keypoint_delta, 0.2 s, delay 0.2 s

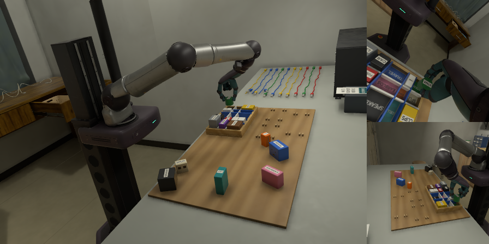R 136 432 1189, 0 100 1, -88 -1 47, 31, tips 15 23 125, 21 69 126, 4 69 126, -10 40 66, -21 39 60. Base. Camera 1300, -7 40 92, 99 17 0

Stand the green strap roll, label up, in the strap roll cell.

R500505500487501507513501493t500509498i500494499m500497499r500500499l500500500
